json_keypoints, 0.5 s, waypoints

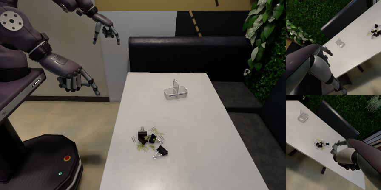R 569 -235 300, -3 0 -100, 100 0 -3, 0, tips 35 89 106, 29 118 140, 6 32 67, -9 29 61, -21 30 56. L 581 237 320, 0 0 -100, -100 0 0, 82, tips 15 25 137, 15 -109 141, 7 -35 80, -9 -32 70, -22 -32 63. Camera 827 -711 634, -4 82 -57, 100 4 -1
{"right": {"points": [572.1, -234.5, 420.3, 559.0, -234.6, 300.6, 579.0, -234.6, 300.1], "thumb": [34.7, 89.0, 105.6], "index": [29.5, 117.7, 140.4], "middle": [5.6, 31.6, 67.0], "ring": [-8.5, 28.9, 61.0], "little": [-21.0, 30.1, 55.9]}, "left": {"points": [581.0, 236.6, 439.6, 529.9, 236.7, 319.6, 631.8, 236.6, 319.5], "thumb": [15.1, 24.7, 137.3], "index": [15.1, -109.4, 140.5], "middle": [6.7, -34.9, 80.2], "ring": [-9.1, -32.2, 70.4], "little": [-22.1, -31.8, 62.8]}}

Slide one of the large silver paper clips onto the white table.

{"right": {"points": [735.6, -207.7, 278.5, 716.7, -208.0, 159.6, 736.6, -207.9, 158.1], "thumb": [34.6, 89.4, 105.2], "middle": [5.7, 31.4, 67.2], "little": [-21.2, 30.1, 56.7]}, "left": {"points": [580.6, 236.7, 439.7, 529.7, 236.6, 319.7, 631.3, 236.6, 319.6], "thumb": [15.0, 24.4, 137.4], "index": [15.4, -109.3, 140.6], "middle": [6.7, -35.0, 80.6], "ring": [-9.2, -32.0, 70.8], "little": [-21.9, -31.3, 63.2]}}
